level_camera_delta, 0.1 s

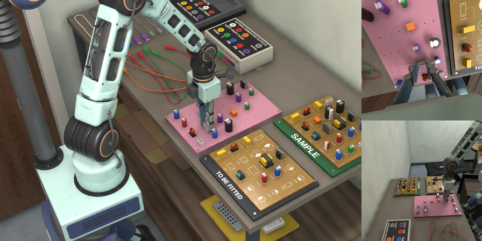R -16 1285 1363, 0 100 0, 51 0 -86, 23. Camera 1312, -5 68 73, 100 7 0

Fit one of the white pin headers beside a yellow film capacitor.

R505477499500494500492
